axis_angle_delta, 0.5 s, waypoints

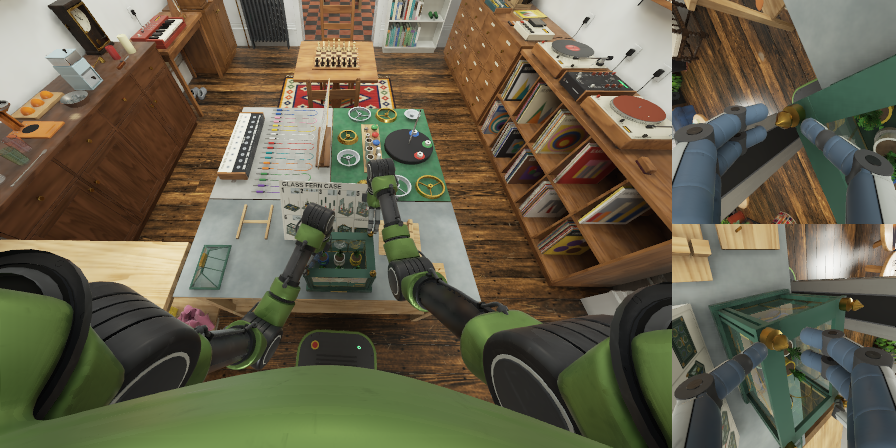R 533 -111 237, -62 0 -78, -78 0 62, 30, tips 0 -24 146, 12 23 147, -12 23 146. L 364 117 232, -50 36 -79, 64 -45 -62, 30, tips 0 24 146, 12 -23 146, -12 -23 147. Base. Camera 102 3 986, 51 3 -86, 5 -100 0

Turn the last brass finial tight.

right position: 0.0 0.0 -0.5; rotation: -0.76 -0.51 0.41 0.4; gripper: 3.0; thumb: 0.0 -0.1 0.0; index: 0.0 0.0 0.0; middle: 0.0 0.0 0.0
left position: 0.0 0.0 0.0; gripper: 3.0; thumb: 0.0 0.0 0.0; index: 0.0 0.0 0.0; middle: 0.0 0.0 0.0
